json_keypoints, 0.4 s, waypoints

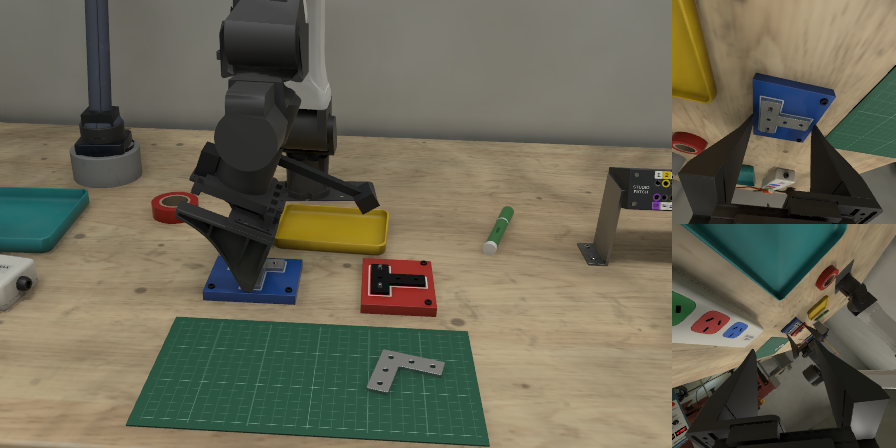R 275 -88 929, -3 83 -56, -81 30 50, 75. L 319 239 846, -4 -34 -94, 99 -10 0, 75. Camera 998 285 1231, -89 6 -44, 5 100 2
{"right": {"points": [278.7, -187.4, 996.6, 313.3, -102.6, 905.6, 236.0, -73.8, 952.7]}, "left": {"points": [323.5, 279.7, 958.3, 366.1, 233.8, 845.4, 271.6, 243.5, 845.8]}}

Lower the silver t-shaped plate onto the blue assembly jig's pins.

{"left": {"points": [323.2, 279.8, 966.7, 363.4, 234.3, 852.8, 269.0, 244.0, 855.2]}}
